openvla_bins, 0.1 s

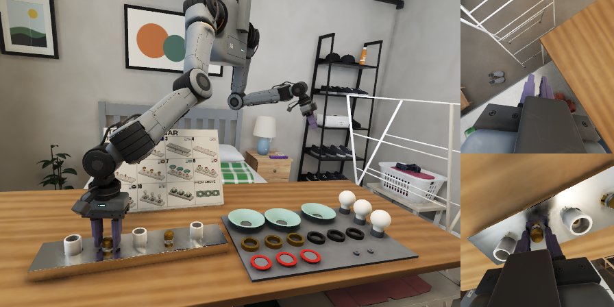R -305 215 647, -8 96 26, 99 6 10, 33. L 446 -147 1377, 42 89 16, -44 36 -82, 14. Base. Camera 446, 8 -96 -26

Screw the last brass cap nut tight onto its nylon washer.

128 129 128 130 89 118 89 128 128 128 128 128 128 38 128 128 128
